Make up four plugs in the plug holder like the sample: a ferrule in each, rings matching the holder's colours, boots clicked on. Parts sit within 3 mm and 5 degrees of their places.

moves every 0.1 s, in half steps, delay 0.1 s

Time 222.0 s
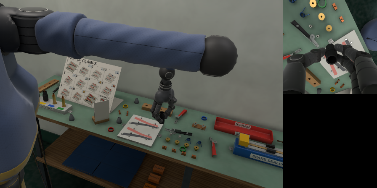C530 R539684513502600502415503447019t500479676i515520678m485521678e559559410

R395484579501484499500e514504609
R395482579501484499500e509500616
R395482579503484497500e504502619
R396482577503484497500
R393482574503484500500
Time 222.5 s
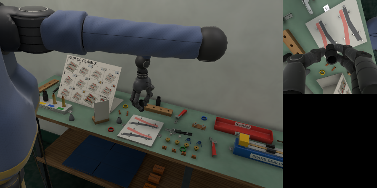C530 R511681534505600504424506435019t500479676i515520678m485521678e562560441

R392482573503486500500
R390482569504486499500
R387482563504484499500
R384482557503484497500
R383482553503486497500e454492632
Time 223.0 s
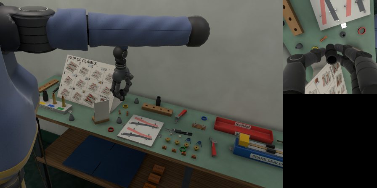C530 R482677553505600508434509425019t500479676i515520678m485521678e556560477

R379482549504486499500
R374480542504484499500
R373482532503484500500
R373482526503486500500
R371482522504488499500e417488618
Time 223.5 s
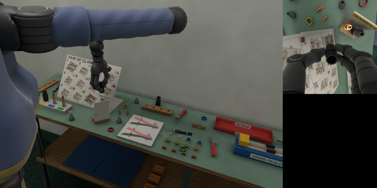C530 R449673565506599511445513417019t500479676i515520678m485521678e541558513

R371482517503488497500
R369482511501486499500
R368484502503488500500
R368488500503490500500e390494594
R368490500503490500500
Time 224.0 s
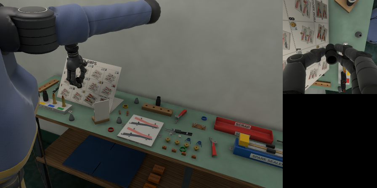C530 R414669569506599515455516412019t500479676i515520678m485521678e514556544

R368496500503490500500
R374506500503490500500e383500570
R390518498e384476560
R411528499500494500500e391450547
R439540499e408448533
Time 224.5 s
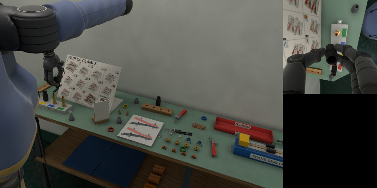C530 R382672569506598517462518409019t500479676i515520678m485521678e480553566

R466544500501498501500e442478519
R486542497
R497532497
R501518499
hold
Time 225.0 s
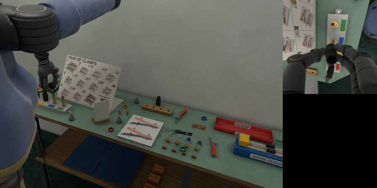C530 R375683570506598517464518409019t500479676i515520678m485521678e464548572

hold
R496496496
hold
hold
R501498496
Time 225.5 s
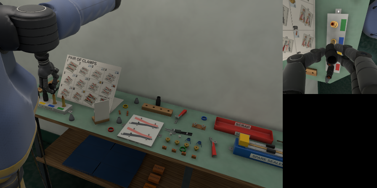C530 R375683570505598517464518409019t500479676i515520678m485521678e464549572

R501498493
hold
hold
hold
R497504497
R497510497501500499500
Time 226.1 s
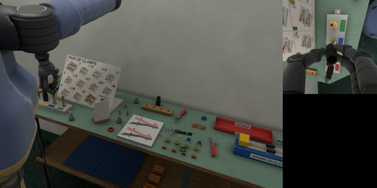C530 R375683569505598517464518409019t500479676i515520678m485521678e465549572

R497512497
R499512499
R500510497
R500508497
R500504500
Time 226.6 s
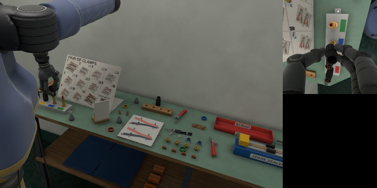C530 R375687569506598517464518409019t500479676i515520678m485521678e464552572

R500500503
R500500503496500501500
R500502503490500504500
R501502504482500507500
R503502506476500510500
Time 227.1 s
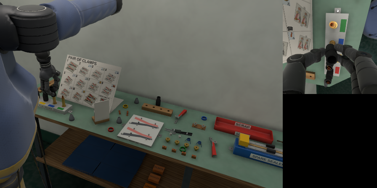C530 R376688570504599512463513408019t500479676i515520678m485521678e466553572

R501500504483500509500
Re514498494
hold
hold
R497496497
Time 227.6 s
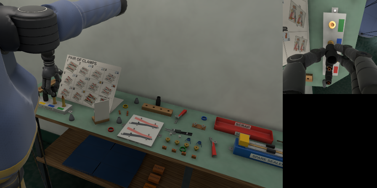C530 R376689571500600502463502407019t500479676i515520678m485521678e472554569

hold
R499506499497500500500
R499524499493500501500
R499538501493500501500
R499544501494500503500
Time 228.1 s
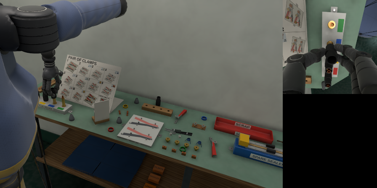C530 R376692571499600499463499407019t500479676i515520678m485521678e473556569

R499540499
R500532500
R499518499
R499506499
hold
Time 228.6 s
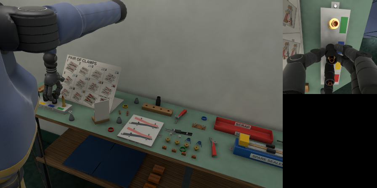C530 R376701571498600497463496407019t500479676i515520678m485521678e472563569

Ri500489497m500487496
hold
Rt500507498i500495499m500494498
Rt500501500i500500499m500501500
Rt500499500i500501500m500502500
Rt500497500i500503500m500503500
Rt500496500i500503500m500503500
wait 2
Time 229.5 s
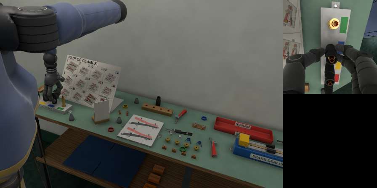C530 R376701571498600497463497407026t500475677i515523678m485524678e473563569

hold
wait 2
R497474497t500496500i500505500m500504500
R497448497
R500424497i500504500e516452496
R504416496e516444493
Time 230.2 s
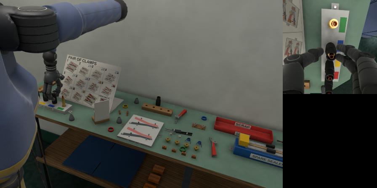C530 R376696572498600498463497407034t500471677i515528678m485528678e474560569

R517420497499504499500e527450487
R535434493499508499500e551464477
R566446490500516500500e577470461
R595456487499522501500e600478444
R616468485497530500500e621488428
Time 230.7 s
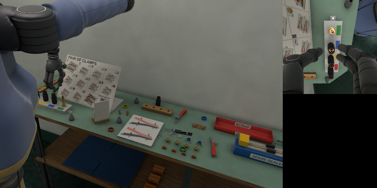C530 R384678570498600498457497410037t500470677i515529678m485529678e485548563

R627478482497536500500e625500416
R629488483497542500500e622508407
R630494485497546500500e621512397
R631498483497550500500e615516389
R631500483500552500500e608518382
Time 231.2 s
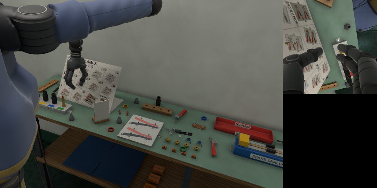C530 R418673567495600497429494430037t500470677i515529678m485529678e518547540

R629500483500552500500e602518376
R633498485499554501500e590520372
R631500486499556501500e578522372
R633500491500558500500e571524371
R632498498500556500500
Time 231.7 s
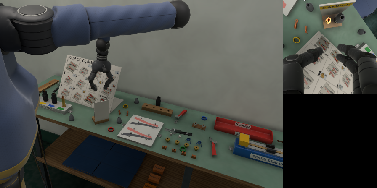C530 R454673563492600499404492473037t500470677i515529678m485529678e544552506

R627500502500556500500
R627500508500556500500
R630500513500554500500
R629498523500552500500
R628498533501552501500
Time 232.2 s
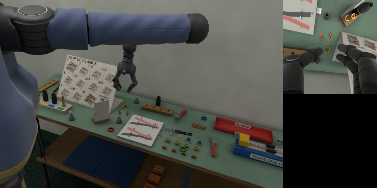C530 R490674565491600503404490525037t500470677i515529678m485529678e556558477

R622498544503548500500
R619500553501546499500
R614504561501542499500
R608512564501536499500
R595524557503530497500
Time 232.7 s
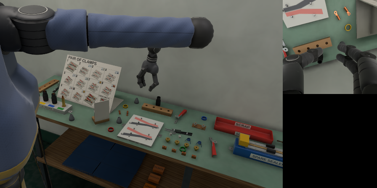C530 R524675578491599507425489565037t500470677i515529678m485529678e558559471

R580536547503522497500e489496543
R554548534503514497500e489496543
R533554521503508497500e489500540
R513548510e492504531
R501536504e493502527
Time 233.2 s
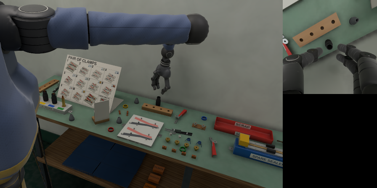C530 R544687589493599509438488578037t500470677i515529678m485529678e555558480

R496518499
hold
hold
hold
hold
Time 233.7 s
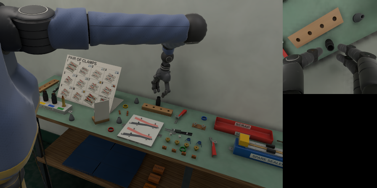C530 R544692590493599510438488578037t500470677i515529678m485529678e555559482

hold
R497496500
R496496501
hold
hold
hold
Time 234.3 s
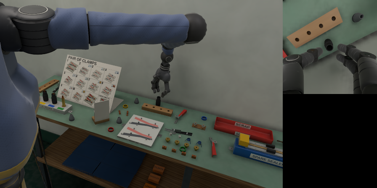C530 R544692591493599510438488578037t500470677i515529678m485529678e554559483

R499510496
R499526496
R497540497
R497544497
R499544496
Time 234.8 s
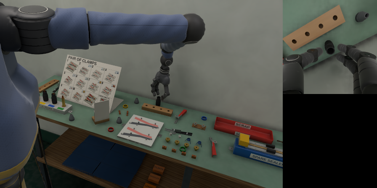C530 R543699590493599509438489578037t500470677i515529678m485529678e554559485

R499540496e490518521
R497530497
R499520496
R499508499
hold
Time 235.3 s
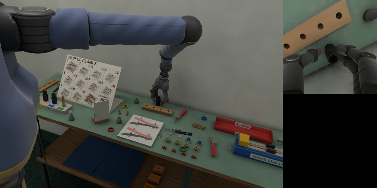C530 R543709590493599510438488578037t500470677i515529678m485529678e552562489

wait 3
Rt500505500i500495500m500495500
Rt500506500m500494500
Rt500506500i500495500
Rt500506500i500495500m500494500
Rt500506500i500495500m500494500
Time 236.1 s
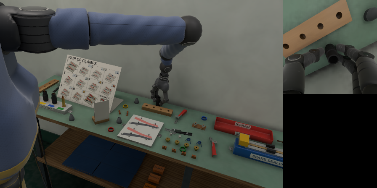C530 R543709590493599510438488578027t500475677i515525678m485524678e552562489

Rt500506500i500495500m500494500
Rt500502499i500499499m500498499
Rt500507497i500495498m500494498
Rt500513495i500491497m500490496
Rt500517493i500489496m500487495
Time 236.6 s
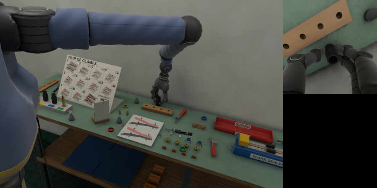C530 R543709590493599510438488578021t500478677i515522678m485522679e552562489

R497494497
R497484497i500489497
R497474497
R500468497
R499468499
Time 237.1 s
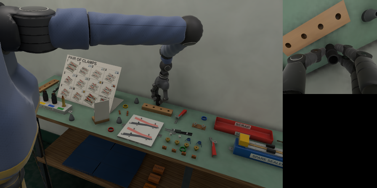C530 R543706590493599510438488578019t500479677i515521678m485521678e553562488

R499478499
hold
R499496499
hold
hold
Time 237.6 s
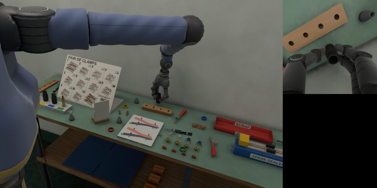C530 R543703590493599510438488578019t500479677i515521678m485521678e553561486

hold
R499496496
R499496496
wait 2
R494474494
R487452490500498500500
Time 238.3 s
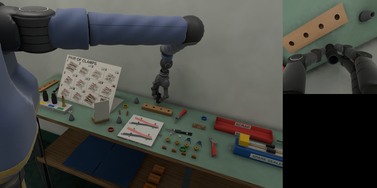C530 R543702590493599510438488578019t500479677i515521678m485521678e553561486

R472440478500494500500
R454436466499488499500
R432444450499480499500
R413454440497472497500
R399468429494462497500
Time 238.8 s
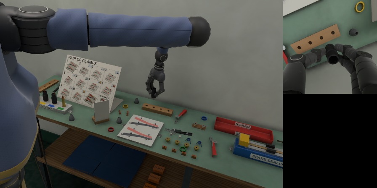C530 R532688581494599509429489570019t500479677i515521678m485521678e557560476

R391478429494456497500
R384484433494452497500
R381484444496448496500
R374484454496444496500
R370484464496442496500e485492561
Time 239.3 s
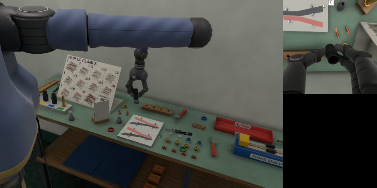C530 R502682565496600504406495534019t500479677i515521678m485521678e557560473

R365484474497440494500
R368484483497440494500
R367486487499440496500
R367484493500440494500
R368482497500440494500
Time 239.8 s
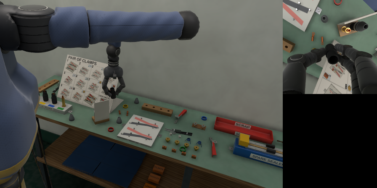C530 R468679559501600502402501479019t500479677i515521678m485521678e550559494

R367482501501440496500
R364484504501442496500
R369484505503446494500
R369484505503448497500
R369484505503450497500i500488496
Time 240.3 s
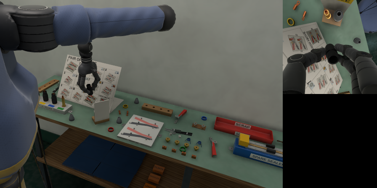C530 R432675561504600505427507432019t500479677i515521678m485521678e530559527

R373486504503456497500
R374490505504460499500
R385498505503468500500
R404510504503476500500
R432522501503484500500e403402559
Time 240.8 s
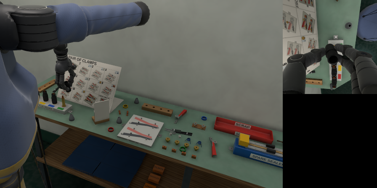C530 R400674563504600509457510410019t500479677i515521678m485521678e502561553

R456532499501490501500e418388546
R477532500e448424527
R492528500e487494510
R501518496e510522499
hold
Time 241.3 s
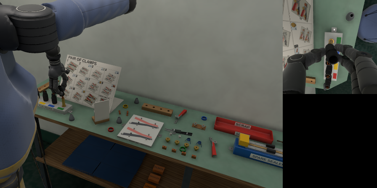C530 R391682563504599510463511408019t500479677i515521678m485521678e485550564

R499498499
hold
hold
R499496499501500499500
R500500497
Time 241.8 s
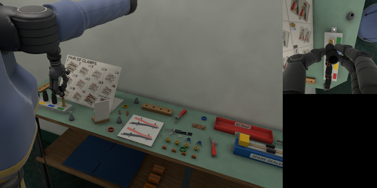C530 R391683563503599510463510408019t500479677i515521678m485521678e485551563

R500508497
R500514497
R499514499
R497512497
R497508497
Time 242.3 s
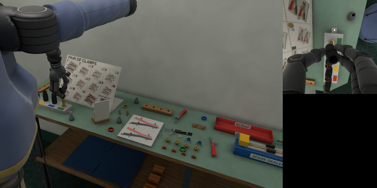C530 R392686563503599510463511408019t500479677i515521678m485521678e485553564

R499506499
R500502500
R501500501497498500500
R501500504494498503500
R501502504486500506500
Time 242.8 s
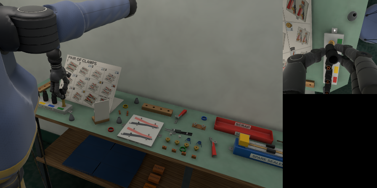C530 R392687563503600509464509407019t500479677i515521678m485521678e485554564

R503504506477502509500
R501502507479500507500t500514495
R497498503489500506500
hold
hold
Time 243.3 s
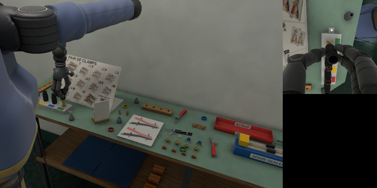C530 R392689565497600495463494407019t500479677i515521678m485521678e491556560

R500514497499500501500
R501532499494500503500
R501544501493500501500e496528501
R500544500e494524503
R499536499e496522501
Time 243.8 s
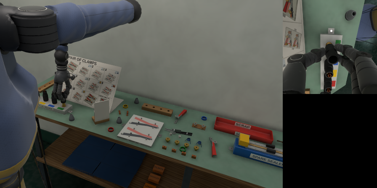C530 R393696565496600491463490407019t500479677i515521678m485521678e491560560

R499526496
R499512499
hold
hold
hold
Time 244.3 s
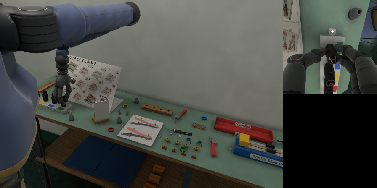C530 R393701565496600491463490407019t500479677i515521678m485521678e490564561

hold
Rt500511496i500491497m500491497
Rt500504499i500497499m500497499
Rt500499500i500501500m500501500
Rt500498500i500502500m500502500
Rt500497500i500503500m500503500
Rt500497500i500503500m500503500
Ri500503500m500503500
Rt500498500i500501500m500501500
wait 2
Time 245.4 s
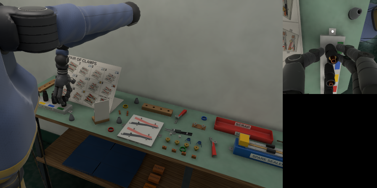C530 R393701565496600491463490407029t500474677i515525678m485526678e490564561

R499478499t500492500i500507500m500507500
R497458497t500491500i500508500m500508500
R497440497t500493499
R497432497t500497499i500504500e514462494
R499438499e511462494
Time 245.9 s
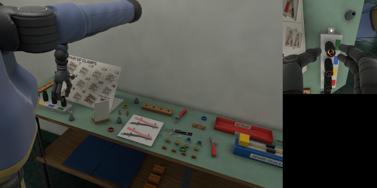C530 R393692565496600491463490407045t500465677i515533678m485533678e492560560

R497452497
R497472497
hold
hold
hold
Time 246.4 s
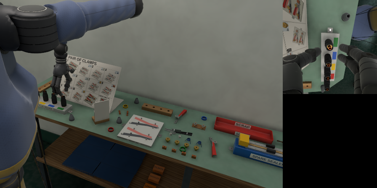C530 R393684565496600491463490407046t500465676i515534678m485533678e493553559

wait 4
Rt500497502i500503501m500503501
Rt500483505i500516504m500517504
Rt500468505i500535504m500536504
Rt500455501i500548500m500548500
Rt500460496i500537497m500537497
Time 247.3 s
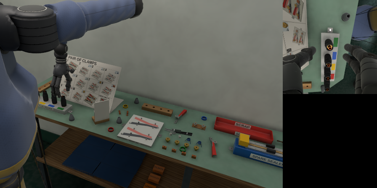C530 R393684565496600491463490407092t500443682i515557683m485557683e493553559

Rt500475495i500525495m500525495
Rt500488496
Rt500495498
hold
R501492496t500507500i500492500m500492500
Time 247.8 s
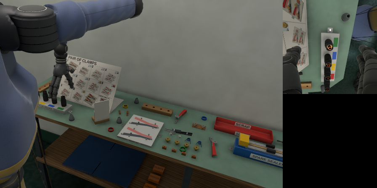C530 R393684565496600491463490407152t500409677i515590678m485590678e493553559

R506478494t500512500i500489500m500488500
R517468491500502500500t500511499i500489499
R531464486500504500500t500509499i500490499m500491499
R549468478500506500500t500507499i500490499m500490499
R570474471501510499500t500506500i500488500m500490499e572488447
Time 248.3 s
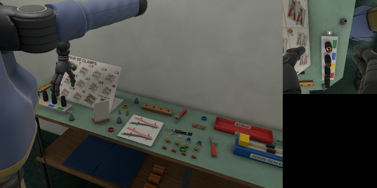C530 R398678563496600491462490408130t500423676i515575678m485576678e498550556

R583482467501512499500t500506500i500488500m500489500e583488436
R589486464501514499500t500507500i500487500m500488500
R592490461503516497500t500507500i500488500m500487500
R593494463503518497500t500508500i500488500m500488500
R593494460503520497500t500508500i500488499m500488500
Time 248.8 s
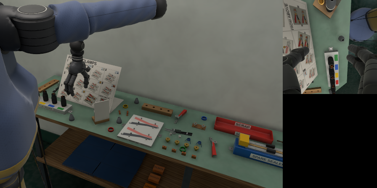C530 R422674554496600494450493414101t500433676i515556678m485558678e520549538

R590494457503520497500t500509500i500488494m500488496e580506402
R589494455501520496500t500509500i500488489m500488491
R587494451501520496500t500510500i500486484m500487485
R584496446503520494500t500510500i500489488m500488486
R582494440504518496500t500512494i500496493m500496493
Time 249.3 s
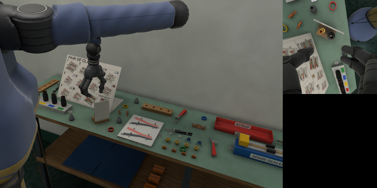C530 R447673543497600497434496425067t500446677i515535664m485537666e541551511

R572494439503516497500t500512488i500498498m500497496
R558496439500514497500t500512484i500499499m500498498
R546502442500512497500t500511488m500501500
R538512447500510497500t500504499i500497499m500499499
R531524455500506497500t500496504i500499500m500498500
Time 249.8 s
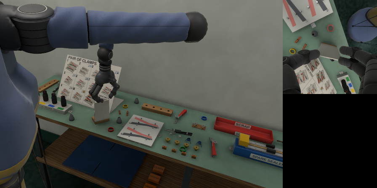C530 R464674527499600500425499434044t500465660i515532660m485533661e555557482

R525538460500504497500t500500498
R521556467500504497500t500503495
R518572473501504499500t500502497i500499500
R514580477t500503499i500496499m500496499
R510578484t500503499i500499500m500499500
